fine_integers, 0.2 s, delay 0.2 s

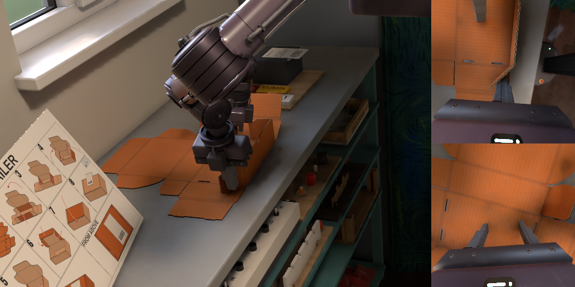R 482 -12 16, 19 10 -98, 47 -89 0, 66. L 385 156 32, 4 -26 -96, -99 -13 -1, 0. Base. Camera -320 1284 774, 49 -76 -44, -87 -48 -14
48158,-1162,1639,-29837,-7370,-3254,6631,38470,15575,3237,22212,-19453,3100,0,0,0,0

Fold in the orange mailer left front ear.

48165,-1180,388,-29855,-7361,-3218,6634,41258,10451,2660,22274,-19448,2990,0,15,10,2
